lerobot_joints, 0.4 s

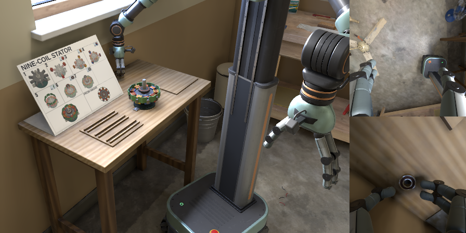R joints -23 46 51 69 -45 -103, 160 -627 31, 0 0 -100, 45 89 0, 45, tips 0 -32 130, 12 30 130, -12 30 130. L joints 18 54 85 53 -105 86, 464 546 376, 0 0 -100, 0 -100 0, 126, tips 0 75 145, 12 -74 147, -12 -74 147. Torso joints 945. Base. Camera 1031 795 835, -56 -63 -54, -76 65 4
{"right_j1.pos": -22.6, "right_j2.pos": 45.6, "right_j3.pos": 50.5, "right_j4.pos": 68.8, "right_j5.pos": -44.8, "right_j6.pos": -103.1, "right_grip.pos": 36, "right_thumb_x.pos": 0.0, "right_thumb_y.pos": -31.9, "right_thumb_z.pos": 129.7, "right_index_x.pos": 11.5, "right_index_y.pos": 30.4, "right_index_z.pos": 130.3, "right_middle_x.pos": -11.5, "right_middle_y.pos": 30.4, "right_middle_z.pos": 130.3, "left_j1.pos": 18.1, "left_j2.pos": 54.5, "left_j3.pos": 84.7, "left_j4.pos": 53.2, "left_j5.pos": -105.1, "left_j6.pos": 85.6, "left_grip.pos": 100, "left_thumb_x.pos": 0.0, "left_thumb_y.pos": 75.1, "left_thumb_z.pos": 145.4, "left_index_x.pos": 11.5, "left_index_y.pos": -74.1, "left_index_z.pos": 146.5, "left_middle_x.pos": -11.5, "left_middle_y.pos": -74.1, "left_middle_z.pos": 146.5, "t1.pos": 945.0, "forward.pos": 0.0, "left.pos": 0.0, "turn_left.pos": 0.0}

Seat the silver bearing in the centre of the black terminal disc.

{"right_j1.pos": -16.9, "right_j2.pos": 42.7, "right_j3.pos": 42.1, "right_j4.pos": 68.3, "right_j5.pos": -44.1, "right_j6.pos": -108.8, "right_grip.pos": 36, "right_thumb_x.pos": 0.0, "right_thumb_y.pos": -31.8, "right_thumb_z.pos": 129.3, "right_index_x.pos": 11.5, "right_index_y.pos": 30.7, "right_index_z.pos": 130.4, "right_middle_x.pos": -11.5, "right_middle_y.pos": 30.7, "right_middle_z.pos": 130.3, "left_j1.pos": 18.2, "left_j2.pos": 54.4, "left_j3.pos": 84.7, "left_j4.pos": 53.2, "left_j5.pos": -105.1, "left_j6.pos": 85.5, "left_grip.pos": 100, "left_thumb_x.pos": 0.0, "left_thumb_y.pos": 75.2, "left_thumb_z.pos": 145.4, "left_index_x.pos": 11.5, "left_index_y.pos": -74.1, "left_index_z.pos": 146.5, "left_middle_x.pos": -11.5, "left_middle_y.pos": -74.1, "left_middle_z.pos": 146.5, "t1.pos": 945.0, "forward.pos": -0.1, "left.pos": 0.2, "turn_left.pos": 0.0}
